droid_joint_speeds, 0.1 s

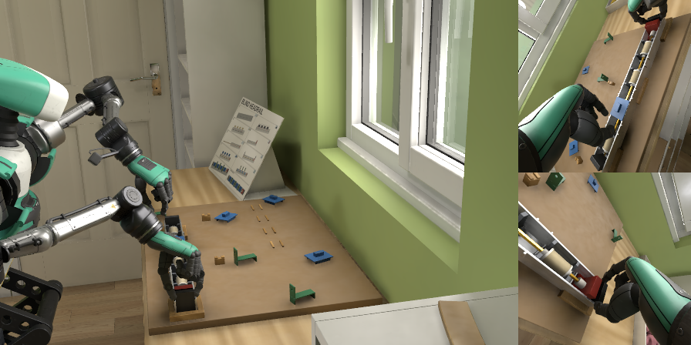R joints 113 85 -98 134 50 -76 49, 490 -321 70, 1 -30 -95, 100 1 1, 19, tips 14 23 124, 19 70 125, 7 45 64, -10 43 57, -22 42 51. L joints 133 37 -100 130 73 -68 62, 447 1 140, 8 11 -99, -82 57 0, 9, tips 15 -29 124, 15 -64 126, 7 -43 74, -10 -40 66, -21 -39 59. Torso joints 119. Base. Camera 457 -1504 686, 16 94 -30, 98 -18 -4

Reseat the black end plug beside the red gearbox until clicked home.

[-0.06, 0.03, -0.03, 0.00, -0.10, 0.09, 0.01, 0.95, 0.000, 0.000, 0.000, 0.000, 0.000, 0.000, 0.000, 0.000, 0.000, 0.000, 0.000, 0.000, 0.000, 0.000, 0.000, 0.00, -0.02, 0.00, -0.02, 0.01, -0.01, 0.00, 0.91, 0.000, 0.000, 0.000, 0.000, 0.000, 0.000, 0.000, 0.000, 0.000, 0.000, 0.000, 0.000, 0.000, 0.000, 0.000, -0.001, 0.000, 0.000, 0.00]
